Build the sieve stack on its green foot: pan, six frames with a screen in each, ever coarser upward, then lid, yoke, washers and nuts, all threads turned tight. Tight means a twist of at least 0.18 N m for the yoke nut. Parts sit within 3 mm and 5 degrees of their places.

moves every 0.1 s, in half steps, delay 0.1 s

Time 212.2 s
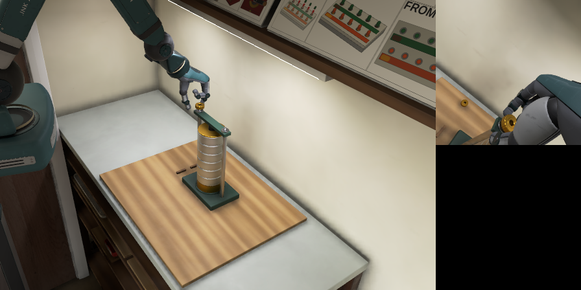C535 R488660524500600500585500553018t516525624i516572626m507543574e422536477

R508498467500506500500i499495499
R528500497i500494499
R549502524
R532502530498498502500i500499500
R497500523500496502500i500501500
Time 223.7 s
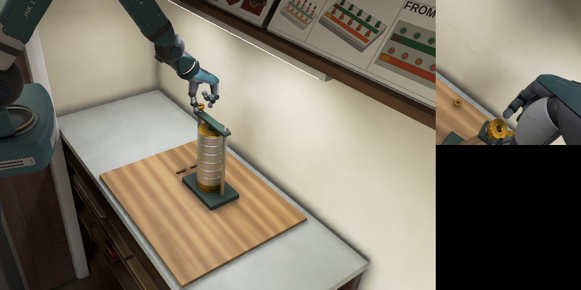C535 R492661526499600499584501554022t511519625i515569625m507543574e424539479

R494500531502494500500t507508500
R472500503t505511499
R453500473t502509499
R470498469500502500500t499501499
R503500477500504500500t498497500
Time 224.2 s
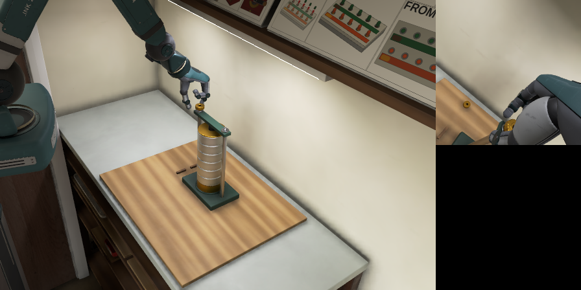C535 R485661526500600500583500555014t518528624i515570625m507543574e421536478

R522502479500506500500t497496500
R523502471500508500500i499498500
R512500464500508500500i499496500
R508498467500506500500
R530498496i500494499
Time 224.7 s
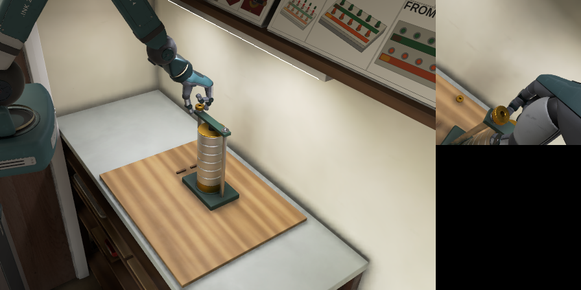C535 R490661519500600500586500550018t515524624i515571626m507543574e422536476

R549500526
R530502531500498502500i500500499
R496502521500496500500i500501500
R478498521500494500500
R479498529500492500500t506503501
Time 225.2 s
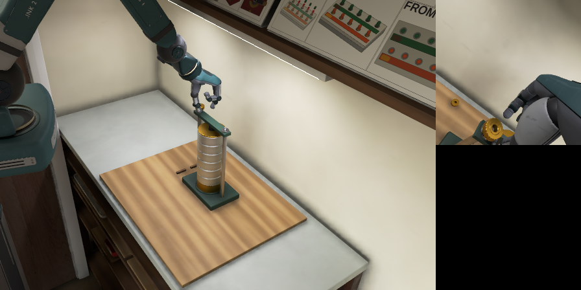C535 R493661525499600499585501553020t510521624i515569625m507543574e425539479

R490500533500494500500t507505500
R493500529502494500500t508508500
R472500503t506511499
R453500473t502509499
R470500469500502500500t499502499
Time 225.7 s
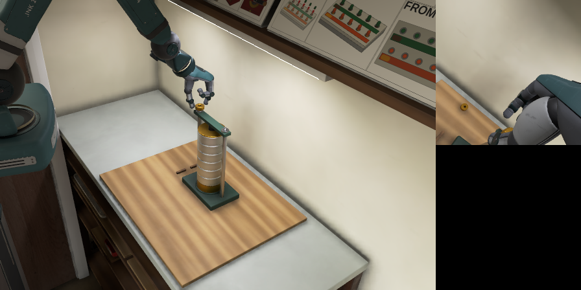C535 R487661527500600500583500556014t518527624i515569625m507543574e422537479

R503500477500504500500t497498500
R522502479500506500500
R520500469500508502500
R512500462500508502500
R508500469500506500500i500495499
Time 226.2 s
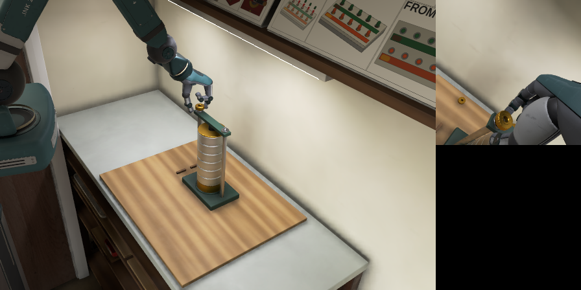C535 R489661521500600500586500551018t516525624i515573626m507543574e422537477

R528500499
R549500526i500496500
R532502528500498500500i500500501
R496500521500496500500
R478498521500494500500i500501500
